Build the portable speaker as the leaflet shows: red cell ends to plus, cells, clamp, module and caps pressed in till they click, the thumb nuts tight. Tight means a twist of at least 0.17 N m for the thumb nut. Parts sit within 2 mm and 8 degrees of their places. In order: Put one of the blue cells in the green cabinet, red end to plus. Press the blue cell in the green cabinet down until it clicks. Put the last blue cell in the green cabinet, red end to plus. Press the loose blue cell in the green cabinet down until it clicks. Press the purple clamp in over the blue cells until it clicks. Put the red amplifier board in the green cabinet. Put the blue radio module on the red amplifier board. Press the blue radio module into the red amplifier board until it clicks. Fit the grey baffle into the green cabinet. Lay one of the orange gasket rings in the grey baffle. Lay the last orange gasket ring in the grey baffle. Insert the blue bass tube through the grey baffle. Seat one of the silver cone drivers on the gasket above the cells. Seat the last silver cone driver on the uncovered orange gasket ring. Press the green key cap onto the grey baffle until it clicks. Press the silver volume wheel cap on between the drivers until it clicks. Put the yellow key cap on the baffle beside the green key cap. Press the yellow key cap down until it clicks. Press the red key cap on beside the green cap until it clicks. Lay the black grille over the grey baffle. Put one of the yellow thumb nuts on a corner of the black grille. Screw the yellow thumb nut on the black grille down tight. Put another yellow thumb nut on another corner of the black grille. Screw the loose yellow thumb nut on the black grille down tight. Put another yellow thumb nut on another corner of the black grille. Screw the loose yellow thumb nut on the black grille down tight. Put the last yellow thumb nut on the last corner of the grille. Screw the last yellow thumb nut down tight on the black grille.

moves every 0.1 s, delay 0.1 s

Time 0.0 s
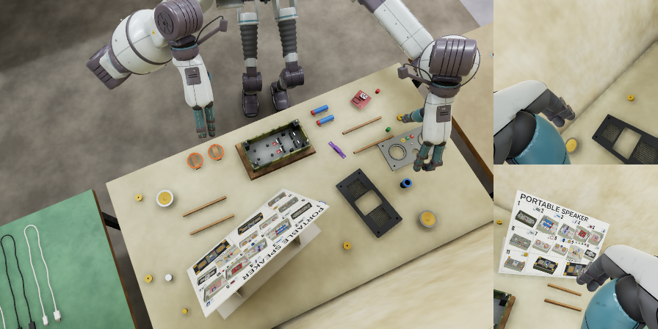C573 R467718356500600500513500401119t521487652i530630654m506630655e387744408 L611727335500600499486501599119t521514652i530370654m506370654e655760418

hold
R500499500 L500498500
R500495500e501496500 L500494500e498496500
R500490501e501491500 L500489501e497491500
R500485501e501486501 L500485501e498487501
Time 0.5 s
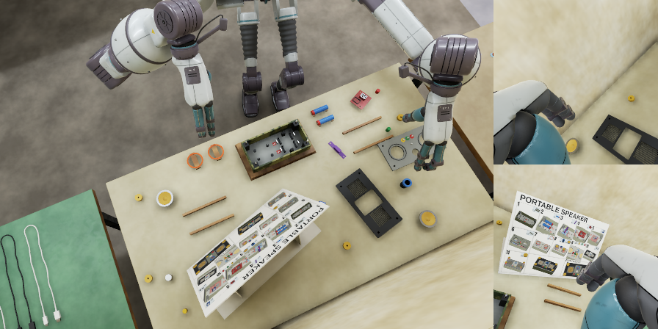C573 R467716356500600500513500401119t521487652i530630654m506630655e387743408 L611725335500600499486501599119t521514652i530370654m506370654e654759418

R500482501e501483502 L500482501e498483501
R500477500e501479501 L500477500e497479501
R500474500499500500500e502477500 L500474500e497477500
R500473500e503477499 L500474500499500500500e497477499
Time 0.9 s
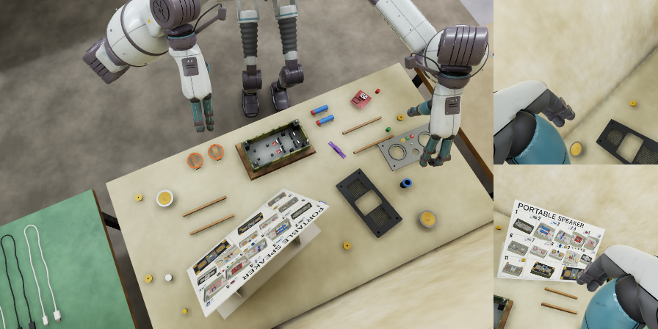C573 R467706356500600499514499401119t521487652i530630654m506630655e388733408 L611715335500600499486501599119t521514652i530370654m506370654e653749418

R500477501e502479500 L500477500e497479500
R500479501e502480501 L500479500e497480501
R500479500e501480502 L500479500e497479501
R500478500e501479502 L500478500e498478501
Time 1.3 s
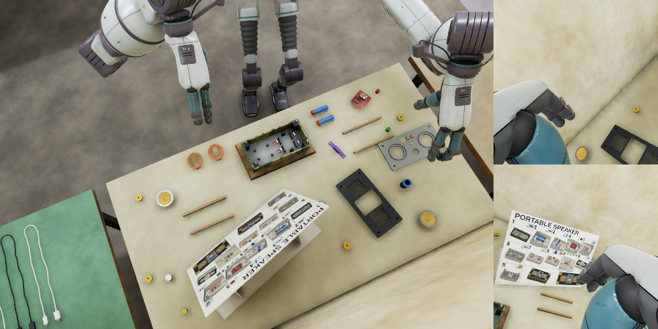C573 R467695357500600499514499401119t521487652i530630654m506630655e389724408 L611705335500600498486501599119t521514652i530370654m506370654e652740418

R500480500e501480502 L499479501e498479502
R500479500e501479502 L499478501e498478502
R500478500e501479502 L500479500e498479502
R500479501e501480502 L500479500e498480502
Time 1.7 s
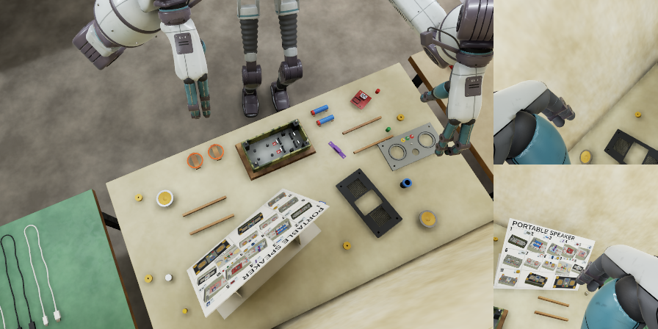C573 R467686357501600499514499401119t521487652i530630654m506630655e389715409 L611695336500600498486502599119t521514652i530370654m506370654e651730419

R500480501e501481503 L500480500e498480503
R500478500499500500500e501479504 L500478500e498478503
R500478500e500478504 L500477501e498477504
R500478501e501478504 L500477501e498477504
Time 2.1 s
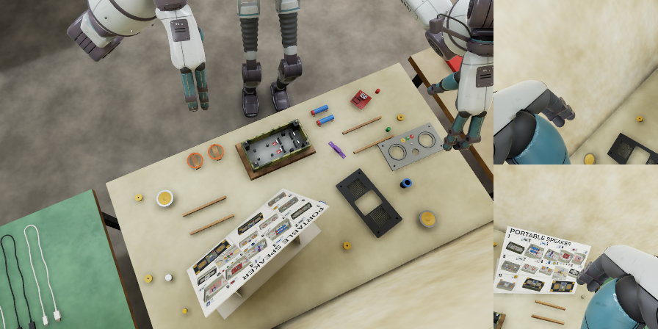C573 R467678357500600498514498401119t521487652i530630654m506630655e389708410 L611687336499600498486501599119t521514652i530370654m506370654e650723419

R500478501e500478505 L500478501499500499500e498478505
R500478501e500478506 L500478500e498477506
R500479501e500478507 L500479500e498477507
R500478501e500477508 L500478501e497476507
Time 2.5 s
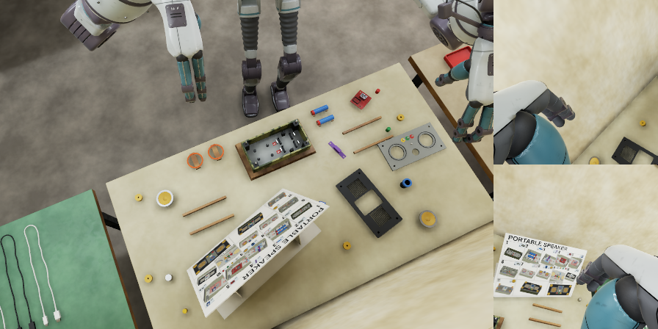C573 R467668357501600498514498401119t521487652i530630654m506630655e390698412 L611677336500600498486502599119t521514652i530370654m506370654e649713421

R500478501e500477508 L500478501e497476508
R500478500499500500500e501477509 L500478501e496476508
R500479500e501478510 L500479500e496476509
R500481500e501479510 L499481500e495477510
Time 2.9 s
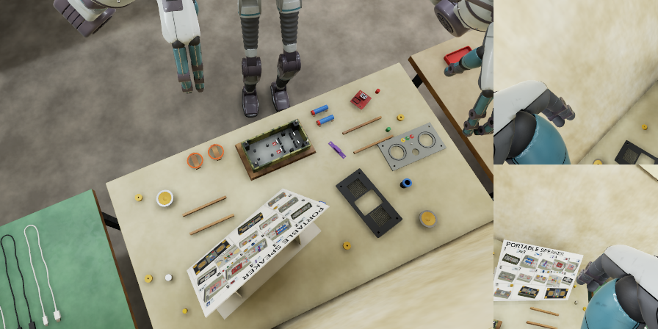C573 R467659357501600497514497401119t521487652i530630654m506630655e390688415 L611668336500600498486502599119t521514652i530370654m506370654e647702424

R500483500e502480511 L500483500e495478511
R500486499501500500500e503481512 L500486499e494480513
R501490498e502483514 L500491499e493481515
R501495498e503489511 L500497498501500500500e493487512
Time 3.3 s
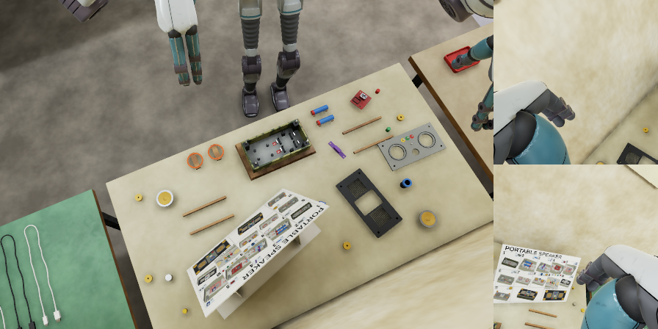C573 R467651357501600499514498401119t521487652i530630654m506630655e391677421 L611660336500600498486502599119t521514652i530370654m506370654e644690431

R500501497501500500500e503498505 L501503497e495496506
R500506496 L500508497501500500500e497504500
hold
L500495499
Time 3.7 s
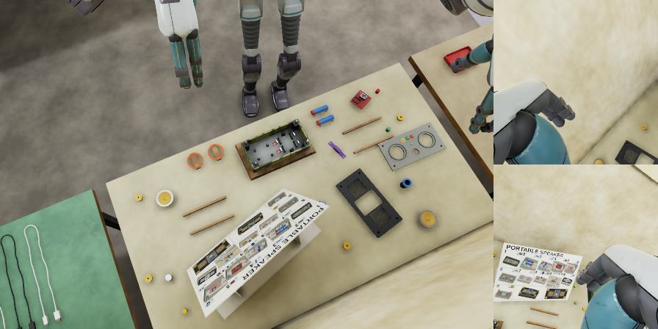C573 R467653356501600500514500401119t521487652i530630654m506630655e392678423 L611663335500600500486500599119t521514652i530370654m506370654e642690432

hold
hold
B500499500
B502496502
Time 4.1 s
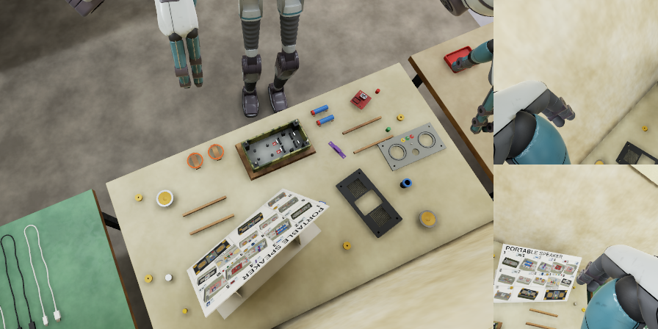C573 R467652356501600499514499401119t521487652i530630654m506630655e392677423 L611662335500600499486501599119t521514652i530370654m506370654e642690432

B505492505
B507487509
B510483511
B512479514
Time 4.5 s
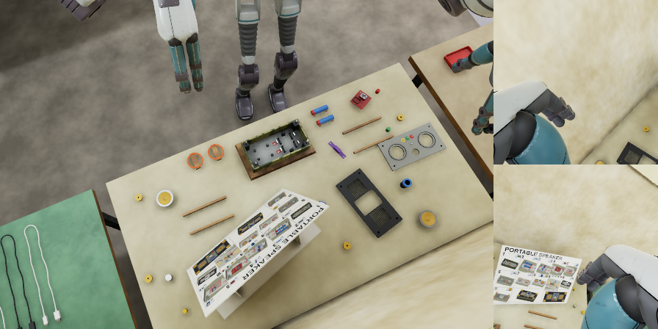C573 R466652351500600500516499401119t521487652i530630654m506630655e389677416 L611662334500600499484501599119t521514652i530370654m506370654e640690431

B514475516
B516471518
B517469519
B519467521
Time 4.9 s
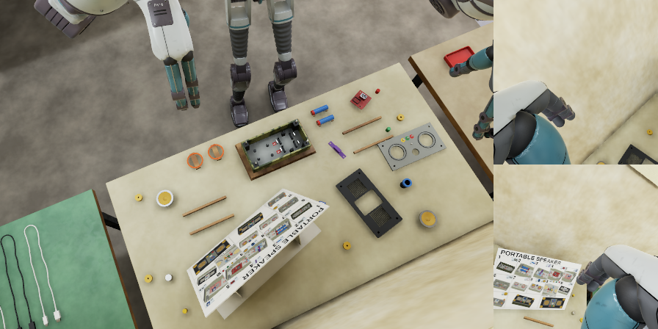C573 R465652342501600499520499402119t521487652i530630654m506630655e386677405 L610662331500600499480501598119t521514652i530370654m506370654e635690430

B520465523
B521463524
B521463524
B521463523
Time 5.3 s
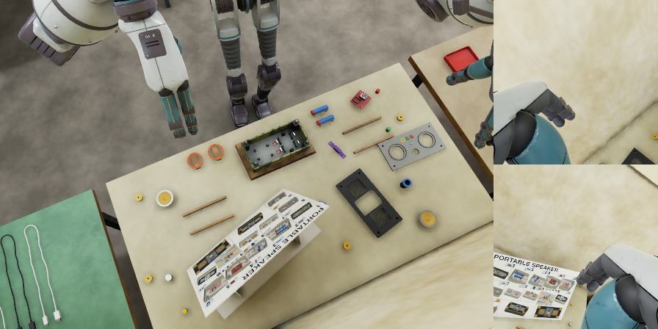C573 R463652325501600500528499404119t521487652i530630654m506630655e379677380 L609662326500600499472501596119t521514652i530370654m506370654e625690426

B521463523
B521464523
B520466522
B518468520
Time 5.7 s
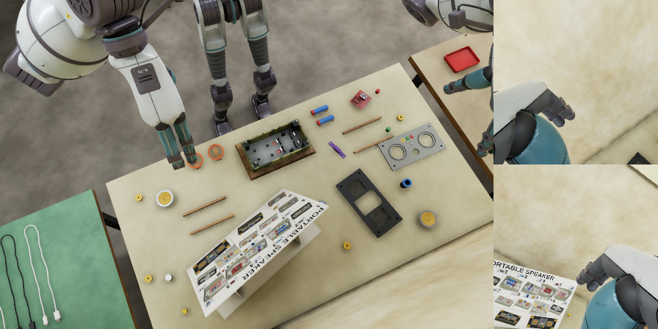C573 R462652312501600500534499406119t521487652i530630654m506630655e376677364 L608662321500600499466501594119t521514652i530370654m506370654e619690423

B516470519
B515474517
B513477515
B511481512
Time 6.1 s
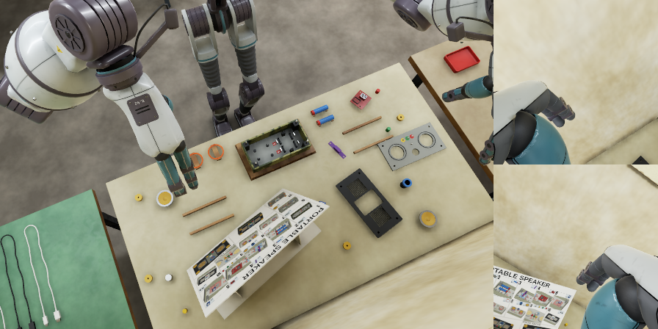C573 R462652300501600500539499408119t521487652i530630654m506630655e373677347 L607662317500600499461501592119t521514652i530370654m506370654e613690420

B508485510
B506489507
B503494504
hold
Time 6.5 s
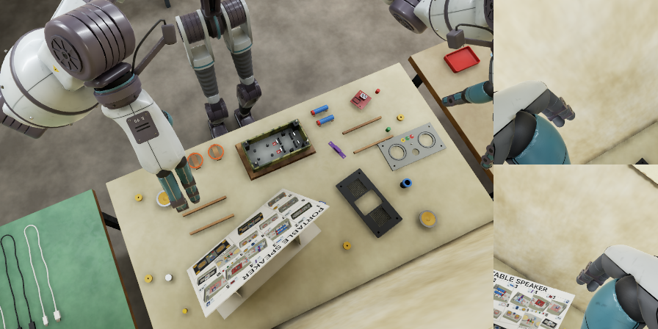C573 R463652294501600500541500409119t521487652i530630654m506630655e372677337 L607662315500600499459501591119t521514652i530370654m506370654e610690418

hold
hold
hold
hold
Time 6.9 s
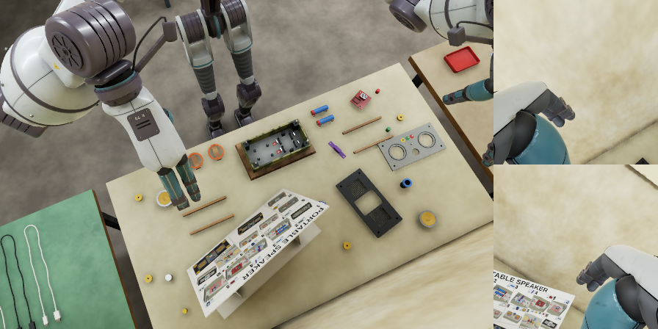C573 R463652295501600500541499409119t521487652i530630654m506630655e372677337 L608661317500600499459501591119t521514652i530370654m506370654e610690418

hold
hold
hold
hold
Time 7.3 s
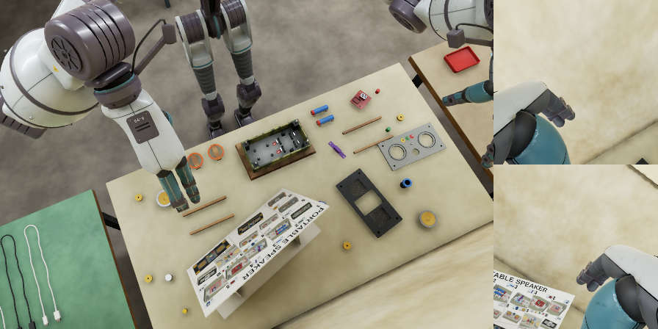C573 R463652295501600500541499409119t521487652i530630654m506630655e372677337 L608662316500600499459501591119t521514652i530370654m506370654e610690418

hold
hold
Li498500500m500515500
Li495500500m500548488
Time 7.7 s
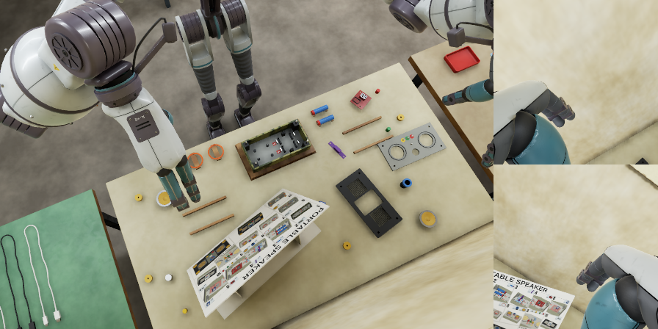C573 R463652295501600500541499409119t521487652i530630654m506630655e372677337 L608662316500600499459501591119t521514652i529370654m506374655e610690418

Li493500499m502568459
Li494500499m503554442
Lm503525455
Lm501506479
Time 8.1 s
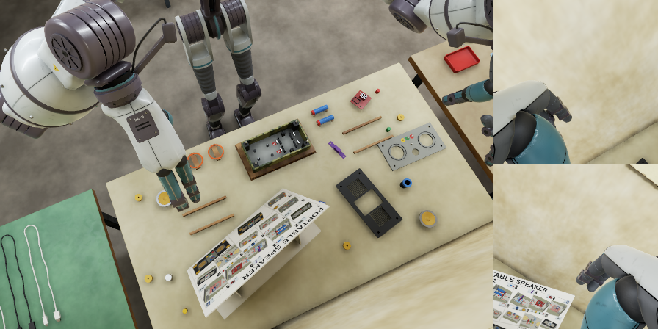C573 R463652295501600500541499409119t521487652i530630654m506630655e372677337 L608662316500600499459501591086t521514652i522371653m508443605e610690418

Lm500501494
hold
hold
L499501501i500502501
L497509506t500496501i500511502e507503510
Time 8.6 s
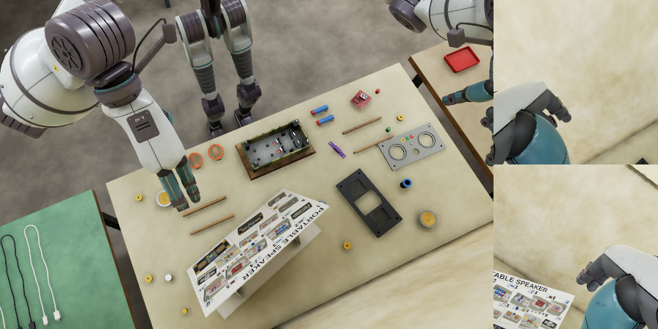C573 R463652295501600500541499409119t521487652i530630654m506630655e372677337 L608662316500600499459501591085t521514652i522371653m509446593e610690418

L494519512t500493502i500514502e516506522
L492530520t500491501i500514501e523509534
L489538525t500490501i500511500e519518537
L488542528t500489500i500510500e512527534
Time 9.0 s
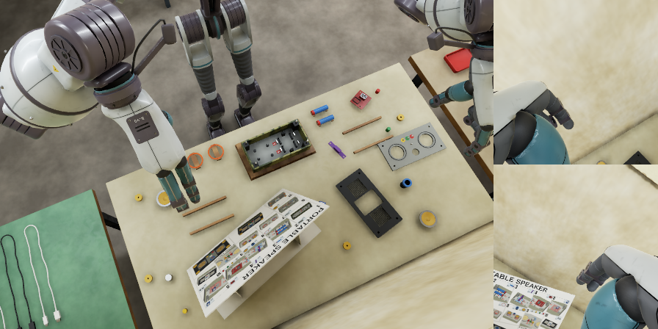C573 R463652295501600500541499409119t521487652i530630654m506630655e372677337 L604672322501600499458501591069t522505654i522387655m509446593e615692426

L486544528t500490500i500510500
L485546527t500491500i500511500
L486544527t500491500i500511500
L487544528t500491500i500511500
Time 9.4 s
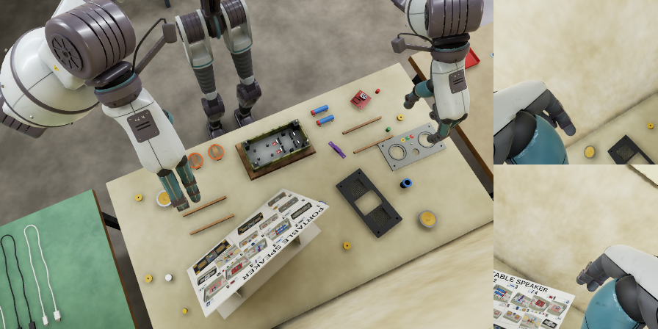C573 R463652295501600500541499409119t521487652i530630654m506630655e372677337 L597692335501600499459502591047t522491654i522402655m509446593e620708445

L486545529t500491500i501511500
L486544528t500491500i501511500
L486544528t500490500i501506500
L486544527t499490500i500505500
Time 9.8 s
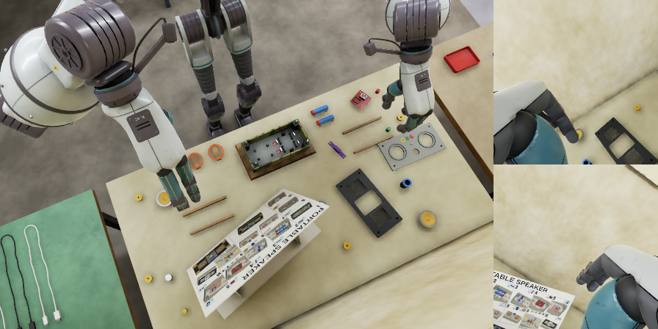C573 R463652295501600500541499409119t521487652i530630654m506630655e372677337 L592709346501600499459502591031t522482654i523414655m509446593e620717456

L486544527t500489500i500503500
L486543527t500489500e501514538
L486544528t501492498i501509498m500500499
L486544528t500498499i500501500m500500499
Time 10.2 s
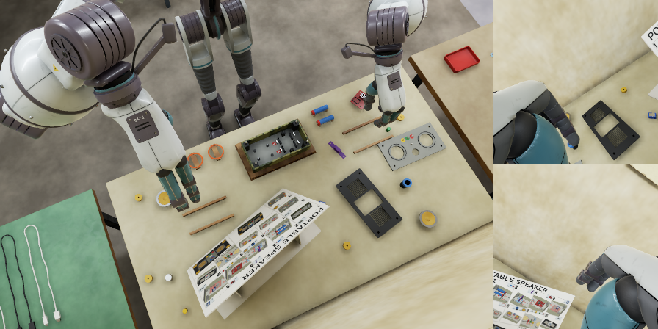C573 R463652295501600500541499409119t521487652i530630654m506630655e372677337 L584731359501600499459501591014t522467653i523420655m509446593e619726477

L486544528t500500499m500500501
L486544528t500492499i501506499m500500498
L486544528t500501500i500498500m500500501
L486544527t500501500i500499500
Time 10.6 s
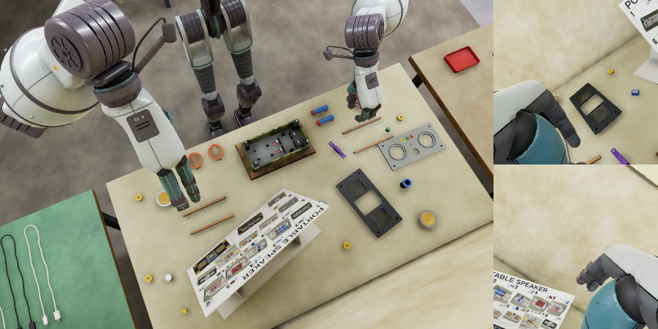C573 R463652295501600500541499409119t521487652i530630654m506630655e372677337 L578750371501600499459501591008t522463652i524424654m509446592e617731494

L486544527t499503501i499495501m500500501
L486544528
L486543527500500501500
L487538524i500499500e488509530
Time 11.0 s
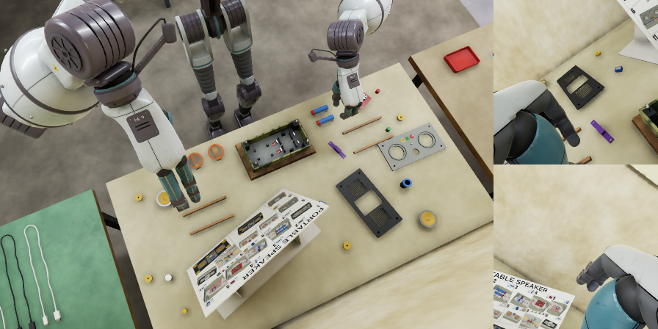C573 R463652295501600500541499409119t521487652i530630654m506630655e372677337 L572767381500600499459501591014t521466653i523419655m509446593e615733505

L489532521
L492525516
L495518511
L497509505
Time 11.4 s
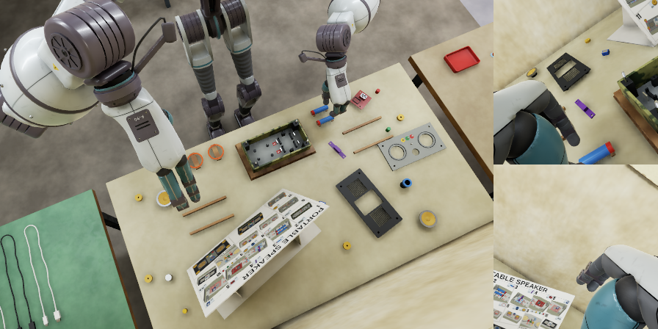C573 R463652295501600500541499409119t521487652i530630654m506630655e372677337 L568780389500600499459501591014t521466653i523418655m509446593e610736517

L499503502
hold
hold
L497504493
L494509486
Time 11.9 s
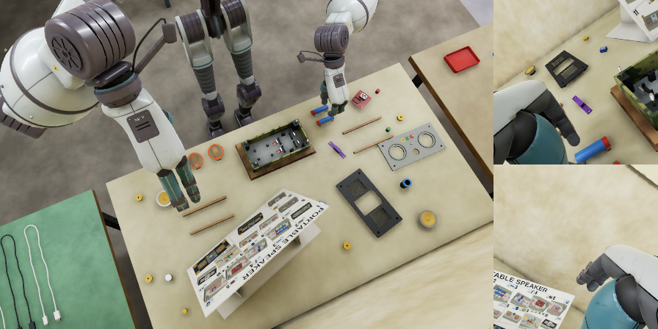C573 R463652295501600500541499409119t521487652i530630654m506630655e372677337 L567781390500600499459501591014t521466653i523418655m509446593e610736518

L492514483
L492517484500501499500
L494519489
L498520495500500500500
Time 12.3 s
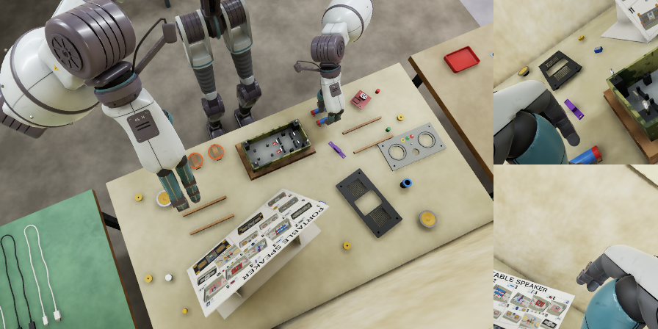C573 R463652295501600500541499409119t521487652i530630654m506630655e372677337 L564788383500600500460500591014t521466653i523418655m509446593e604744511

L500515499
L500508500
hold
hold
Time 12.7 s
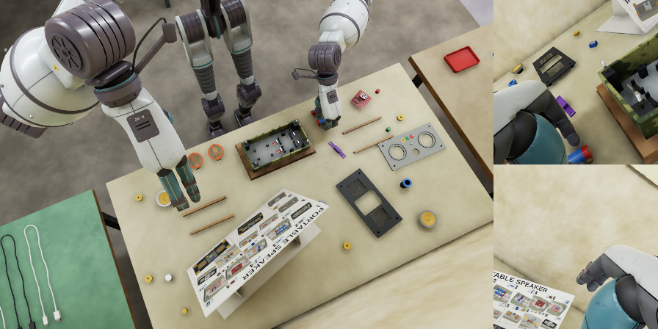C573 R463652295501600500541499409119t521487652i530630654m506630655e372677337 L564793382500600500459500591014t521466653i523418655m509446593e603746511

hold
hold
Lt500498500i500502500
Lt500495500i500505500
Lt500495500
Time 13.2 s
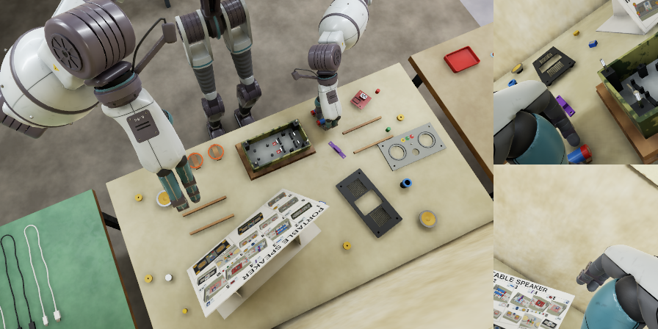C573 R463652295501600500541499409119t521487652i530630654m506630655e372677337 L564793382500600500459500591012t521465653i523419655m509446593e603746511

Lt500495500i500505500
Lt500496500i501505500
Lt500496500i501505500
Lt500499500i500502500
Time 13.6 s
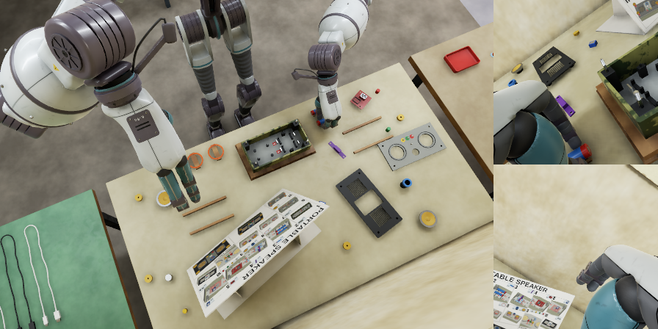C573 R463652295501600500541499409119t521487652i530630654m506630655e372677337 L564793382500600500459500591004t521460653i524425655m509446593e603746511

Lt501494498i501506498m500500498
Lt501489496i502511496m500501496
Lt501486495i502514495
Lt501487496m500500496
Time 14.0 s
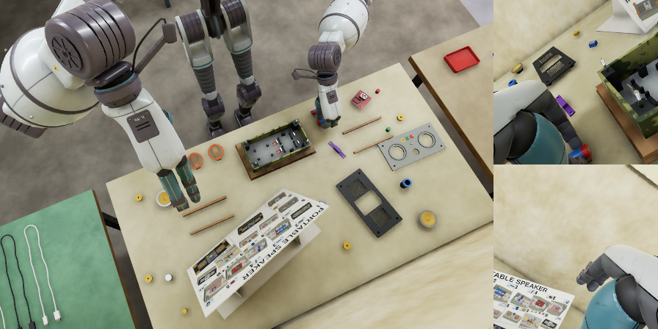C573 R463652295501600500541499409119t521487652i530630654m506630655e372677337 L564793382500600500459500591002t522459653i524427655m509446590e603746511

R500501501 L500499500t501486496m500500496
R500510505500499500500e488499506 L500494500m500500496
R499521510500497500500e475498513 L500487500m500500496
R497532516500495500500e463497520 L499477500
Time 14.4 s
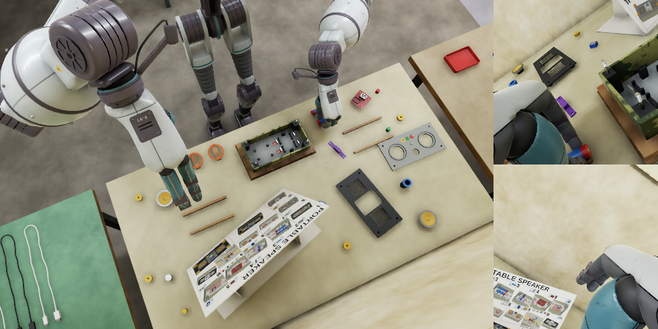C573 R463656297500600499543499410119t521487652i530630654m506630655e367677340 L565790382500600500459500591002t521458653i524427655m509446585e603745511

R497542521500494499500e462504523 L497469499m500500496
R498547523501493499500e467514523 L491465494
R499549524501492499500 L483466488499500499500m500499497
R499548523501491499500 L474475480497500498500e488517467
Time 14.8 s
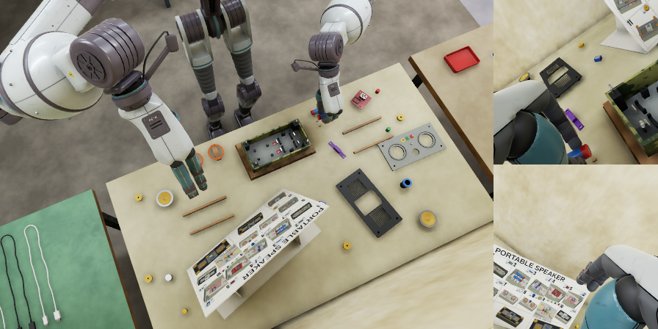C573 R463672305500600499551499414119t521486652i530630654m506630655e356679346 L562778381500600499459501591002t521458653i524427655m509446581e605744507

R498549523501491500500 L466487476494500497500e480524466
R498548524501491500500 L461494474491500496500t503487497m500499498e473527470
R498549524501490499500 L460497475490500495500e470527474
R498547524500490499500 L461498475489500495500e469525476
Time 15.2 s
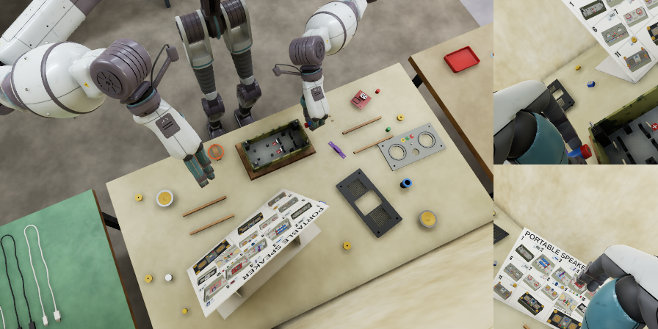C573 R462693315500600500562500422119t521486652i530630654m506630655e344685356 L548773369505599489459512591003t521458653i524427655m509444579e597754494

R498548525501490499500 L462501476490500496500e469523479
R499548524501491499500 L467504478491500496500e472520483
R499547523500491499500 L473506482492500497500e477515488
R499549524501491500500 L483512490495500498500
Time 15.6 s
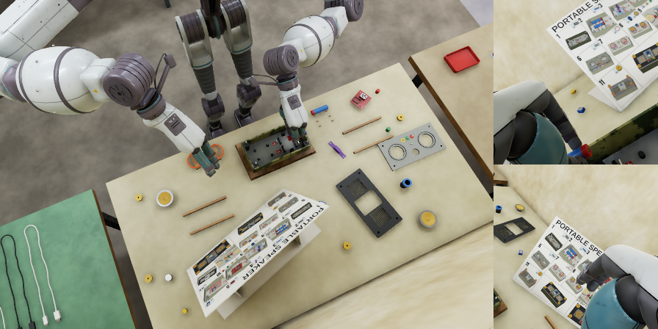C573 R461717327500600500574500433119t521486652i530630654m506630655e332686369 L532774358512596475461528588003t521458653i524427655m509444578e582765482

R499547524500491500500 L493512496496500498500
R499547524500492499500 L498509499
R500547524501492499500
R499542521500493500500
